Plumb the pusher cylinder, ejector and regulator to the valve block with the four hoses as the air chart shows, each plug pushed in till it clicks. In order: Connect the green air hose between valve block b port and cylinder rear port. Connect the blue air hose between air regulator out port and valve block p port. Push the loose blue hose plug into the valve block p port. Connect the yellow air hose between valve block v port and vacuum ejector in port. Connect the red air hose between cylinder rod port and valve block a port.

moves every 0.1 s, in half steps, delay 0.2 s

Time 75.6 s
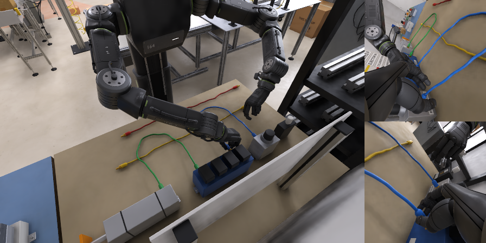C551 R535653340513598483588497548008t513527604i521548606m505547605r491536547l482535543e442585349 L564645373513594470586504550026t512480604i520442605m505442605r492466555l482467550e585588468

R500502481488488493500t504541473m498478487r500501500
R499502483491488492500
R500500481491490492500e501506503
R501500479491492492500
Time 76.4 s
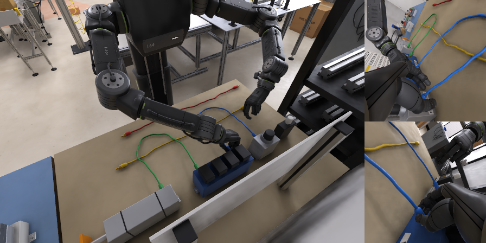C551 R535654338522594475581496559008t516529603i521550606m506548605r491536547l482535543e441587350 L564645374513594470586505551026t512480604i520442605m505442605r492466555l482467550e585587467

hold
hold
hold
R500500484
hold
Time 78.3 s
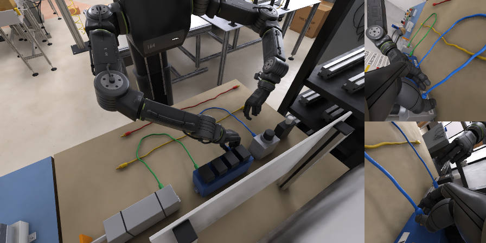C551 R536654338523594474581496559008t515528604i522549606m506547605r491536547l482535542e440587349 L564646373513594470586505550026t512480604i520442605m505442605r492466555l482467550e585587468

R496498502t500501499i499502500m501502500
R496498502t500500499i499502500m501502500
Rt500500499i499502500m500502500
Rt500499500i499503500m500503500
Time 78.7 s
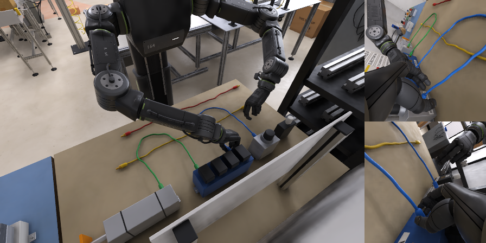C551 R536654338523594474581496559012t515526604i521551606m505549606r491536548l481535542e440587349 L564646373513594470586504550026t512480604i520442605m505442605r492466555l482467550e585587468

Rt499493500i499508499m500509499r500500501l501499502
Rt498493501i500506499m500508500r500498505l501499504
Rt498496501i500504499m500505500r500499503
Rr500497504l500499505
Ri500499500r500498503 L496498502
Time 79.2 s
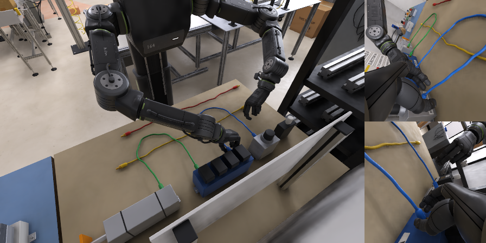C551 R536653338523594474580496559024t514521604i520558606m505557605r491536549l482534544e440587349 L564645373513594470586504550026t512480604i520442605m505442605r492466555l482467550e585587468

L496496502
R496492502l501500501 L498496503500498500500
R494484506r500501501l501500501 L502496508500492500500
R492472509 L506494513499484502500
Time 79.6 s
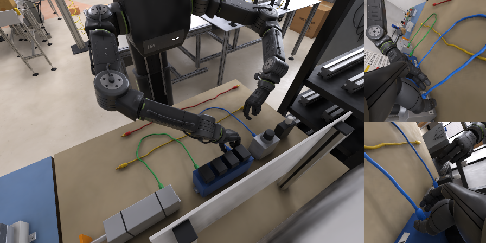C551 R536653338523594474580496559026t513520605i520558605m505558605r491533554l482533549e440587349 L564645373513594470586504550026t512480604i520442605m505442605r492466555l482467550e585587468

R490460513r500501501 L509492519501474503500
R483452513500502500500 L511490525501464503500
R476448514501508498500 L513488529502452504500
R460452509503524499500e464434483 L516488532501442505500
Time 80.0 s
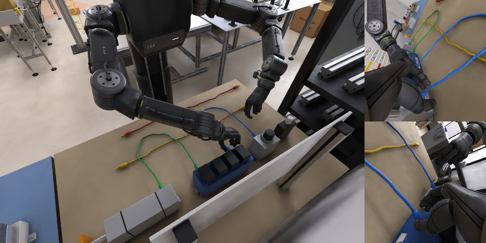C551 R535650339523594474581497559026t513520605i520558605m505558605r492534555l482533550e439584348 L566645375514595471582505557026t512480604i520442605m505442605r492466555l482467550e586586471

R442456503505544499500e456408483 L516490532503436506500
R419466499507560500500e434428486 L514492531502434508500e499490525
R403476496510568499500e408474490 L511494528500436507500e499494518
R391484489511572497500 L511494525501438505500e497508521
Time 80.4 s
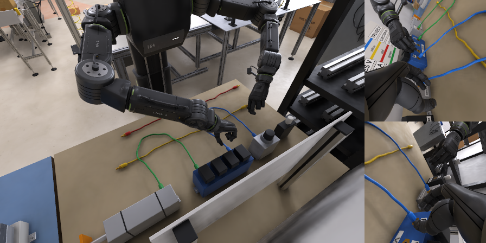C551 R529642340520594472587496549026t513520605i520558605m505558605r492534555l482533550e433573345 L569643380520595478561506579026t512480604i520442605m505442605r492466555l482467550e587583478

R379488480509576496500 L511494521500440504500e496512519
R368492471509576496500 L513496522500442504500
R359498468508576498500 L513498522500446504500
R352502464508574498500 L513500522501448505500
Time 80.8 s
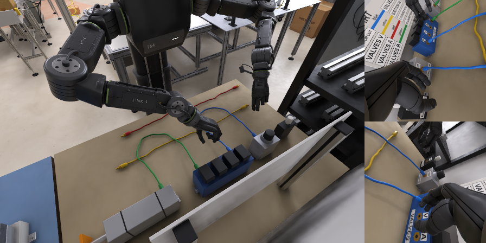C551 R515639339511595471598494517026t513520605i520558605m505558605r492534555l482533550e415572345 L571643384522596486533506594026t512480604i520442605m505442605r492466555l482467550e586583482

R346506462507574500500 L513500522501450505500
R344510461507572500500e390504544 L513500522502452504500
R343512458507570500500e397494548 L513502522502454504500
R346516458507568500500 L513504522501456503500
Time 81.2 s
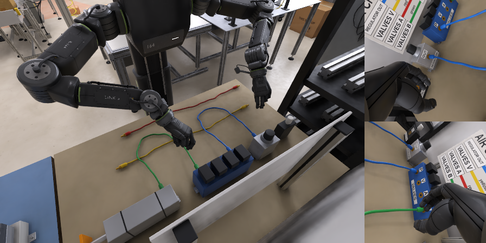C551 R488639333499596474595492469026t513520605i520558605m505558605r492534555l482533550e394576350 L574643388523597494498506600026t512480604i520442605m505442605r492466555l482467550e586585484

R350518460508566502500 L513504522501458503500
R364520463508562502500 L512506523501462503500
R386518470506556501500 L513504522502464504500
R415518475506546501500 L513506522502470504500
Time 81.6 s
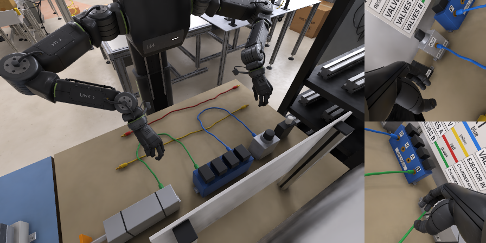C551 R462641326491598480575493435026t513520605i520558605m505558605r492534555l482533550e377576358 L576643392521598501472505596026t512480604i520442605m505442605r492466555l482467550e585586484

R445516484503536502500 L512506519502476501500
R470512492503524502500 L510504515500484500500
R486506496502514501500
L501500505
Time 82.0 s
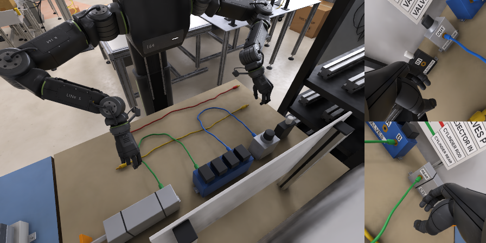C551 R446644322487598486554496416026t513520605i520558605m505558605r492534555l482533550e370575364 L578645395518598505455504589026t512480604i520442605m505442605r492466555l482467550e585587484

hold
hold
hold
hold
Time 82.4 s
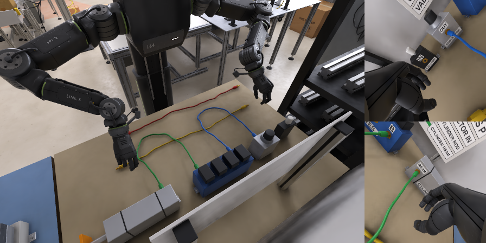C551 R445645321485598488549497413026t513520605i520558605m505558605r492534555l482533550e370575364 L579645396518598506452504587026t512480604i520442605m505442605r492466555l482467550e585587485

hold
R501500503
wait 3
B496498500
B485492500
B474485500
B468481501
